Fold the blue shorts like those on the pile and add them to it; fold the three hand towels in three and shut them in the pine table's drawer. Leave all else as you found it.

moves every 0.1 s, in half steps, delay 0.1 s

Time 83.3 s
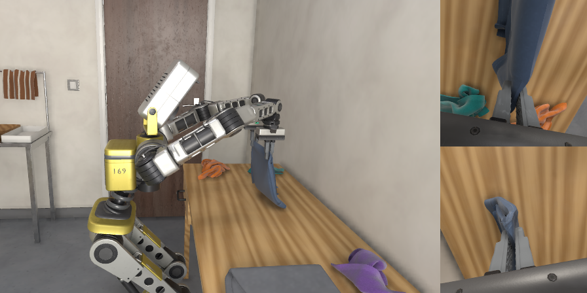C514 R556593582500600500402500480007e511548526 L546593634500600500401500483009e483559662

R501460498e500460500 L500460500e500460500
R501462498e500460500 L500460500e499460502
R500462500e500460500 L499460502e499460502
R500460500e500460500 L499460502e499460502
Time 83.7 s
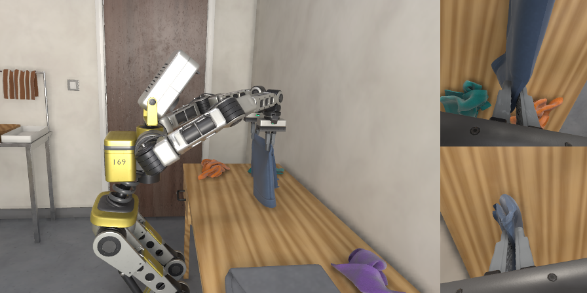C514 R556585582500600500402500480007e511539526 L546585634500600500401500484009e483550662

R498458499e500458500 L500458500e500460500
R498456499e500458500 L500458500e500458500
R501458498e500458500 L500460500e500458500
R501458498e500458500 L500458500e499458502
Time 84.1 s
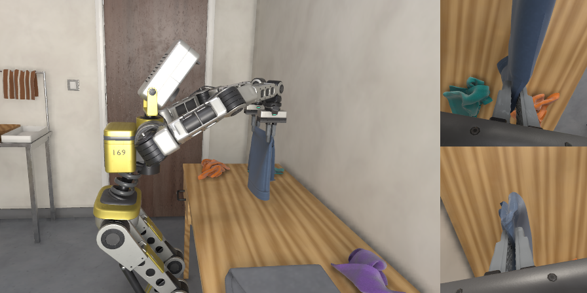C514 R556576581500600500402500480007e511530526 L546576634500600500401500484009e483541662

R500462500e500458500 L499460502e499460502
R498470499e502462497 L499470502e500464504
R500484500e502476497 L500484500e500476504
hold
